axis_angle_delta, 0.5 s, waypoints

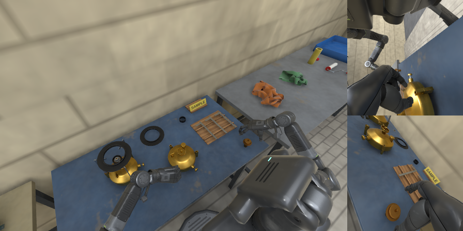R 288 -450 113, 1 1 -100, 86 50 1, 96, tips 15 -12 123, 23 105 125, 7 106 125, -10 41 65, -21 39 59. L 362 41 97, 43 -57 -71, 76 65 -6, 15, tips 15 -26 125, 15 -68 125, 7 -43 74, -10 -40 66, -22 -39 60. Base. Camera 39 205 939, 59 -33 -74, -54 -84 -5

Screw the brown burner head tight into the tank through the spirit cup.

right position: -0.3 -0.4 0.0; rotation: -0.52 0.85 0.02 0.6; thumb: 0.0 0.0 0.0; index: 0.0 0.1 0.0; middle: 0.0 0.0 0.0; ring: 0.0 0.0 0.0; little: 0.0 0.0 -0.1
left position: 0.0 0.0 0.0; gripper: 1.5; thumb: -0.1 -0.1 0.0; index: 0.0 0.0 0.0; middle: 0.0 0.0 0.0; ring: 0.0 0.0 -0.1; little: 0.0 0.0 0.0
base: 0.0 0.0 0.0
